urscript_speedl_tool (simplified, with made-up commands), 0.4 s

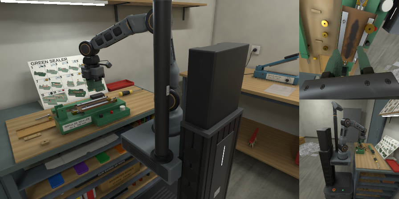R -275 293 853, -1 100 -1, 89 0 -45, 35. Base. Camera 467, -1 39 92, 100 2 0

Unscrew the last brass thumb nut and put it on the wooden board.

speedl(in_tool([0.064, 0.107, 0.019, 0.00, 0.00, 1.93]), a=5)
rq_move(153)
set_base([0.000, 0.000, 0.000])
